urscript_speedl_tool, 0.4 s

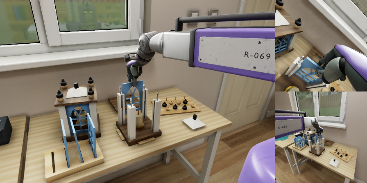R -19 324 739, -1 100 -1, -46 0 89, 0, tips 15 40 122, 24 55 121, 4 55 122, -8 28 70, -16 29 62. Base. Camera 550, 0 44 90, 100 -1 0

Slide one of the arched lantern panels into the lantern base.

speedl(in_tool([-0.001, 0.001, 0.080, 0.00, 0.00, 0.00]), a=5)
rq_move(255)
set_thumb([0.000, 0.000, 0.000])
set_index([0.000, 0.000, 0.000])
set_middle([0.000, 0.000, 0.000])
set_ring([0.000, 0.000, 0.000])
set_little([0.000, 0.000, 0.000])
set_base([0.000, 0.000, 0.000])
